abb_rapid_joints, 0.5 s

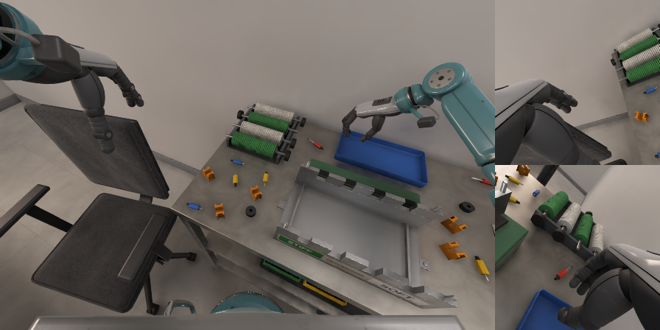R joints 62 45 -36 68 84 -78 -48, 584 -339 952, 0 0 -100, 58 82 0, 30, tips 15 24 125, 21 69 125, 4 69 125. L joints 133 60 -95 136 85 -86 76, 401 210 1155, 0 0 -100, -100 0 0, 96, tips 15 12 123, 21 -106 124, 4 -106 125. Torso joints 310. Base. Head 0 52. Camera 143 0 1359, 62 0 -78, 0 -100 0
T_ROB_R: MoveAbsJ [61.8,45.2,-36.3,67.6,84.0,-77.9,-47.7], vmax, fine, tool0;
T_ROB_R: g_MoveTo 30.4;
T_ROB_R: Set_thumb [14.9,24.0,124.7];
T_ROB_R: Set_index [21.1,69.4,125.3];
T_ROB_R: Set_middle [4.2,69.4,125.3];
T_ROB_L: MoveAbsJ [132.7,60.0,-94.9,135.9,85.1,-86.2,76.1], vmax, fine, tool0;
T_ROB_L: g_MoveTo 96.0;
T_ROB_L: Set_thumb [15.2,12.0,123.1];
T_ROB_L: Set_index [21.2,-105.7,124.2];
T_ROB_L: Set_middle [4.1,-106.2,125.3];
Set_torso [310.5];
Set_base [0.0,0.0,0.0];
Set_head [-0.1,51.6];

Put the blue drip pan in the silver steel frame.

T_ROB_R: MoveAbsJ [61.7,45.3,-36.3,67.5,84.1,-77.9,-47.8], vmax, fine, tool0;
T_ROB_R: g_MoveTo 29.7;
T_ROB_R: Set_thumb [15.3,23.5,124.3];
T_ROB_R: Set_index [21.0,68.7,125.5];
T_ROB_R: Set_middle [4.2,68.5,124.9];
T_ROB_L: MoveAbsJ [132.7,59.7,-94.9,135.9,85.2,-86.3,76.3], vmax, fine, tool0;
Set_base [0.0,-0.9,9.0];
